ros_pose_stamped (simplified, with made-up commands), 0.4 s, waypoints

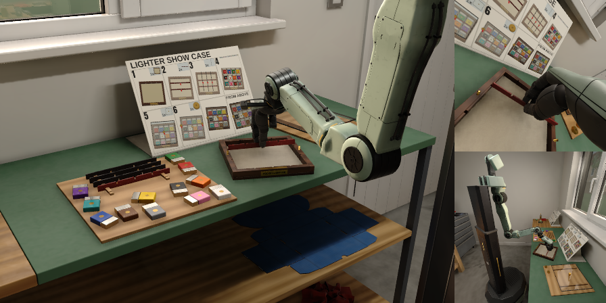R 344 -460 50, -1 -10 -99, 24 -97 10, 0, tips 19 48 148, 31 65 150, 8 66 149, -14 52 68. Base. Camera 339 965 629, 7 -91 -40, -100 -8 1
pose: {position: {x: 0.3438, y: -0.4597, z: 0.0496}, orientation: {x: 0.991, y: 0.120, z: -0.011, w: 0.051}}
gripper: {position: 0.0000}
thumb: {thumb_x: 0.0190, thumb_y: 0.0478, thumb_z: 0.1484}
index: {index_x: 0.0310, index_y: 0.0647, index_z: 0.1498}
middle: {middle_x: 0.0080, middle_y: 0.0656, middle_z: 0.1494}
ring: {ring_x: -0.0138, ring_y: 0.0518, ring_z: 0.0676}
base: {forward: 0.0000, left: 0.0000, turn_left: 0.000}

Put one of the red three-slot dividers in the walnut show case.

pose: {position: {x: 0.3438, y: -0.4591, z: 0.0474}, orientation: {x: 0.991, y: 0.121, z: -0.011, w: 0.051}}
thumb: {thumb_x: 0.0202, thumb_y: 0.0589, thumb_z: 0.1451}
index: {index_x: 0.0293, index_y: 0.0584, index_z: 0.1472}
middle: {middle_x: 0.0075, middle_y: 0.0605, middle_z: 0.1471}
ring: {ring_x: -0.0138, ring_y: 0.0520, ring_z: 0.0676}
base: {forward: 0.0001, left: 0.0000, turn_left: 0.000}
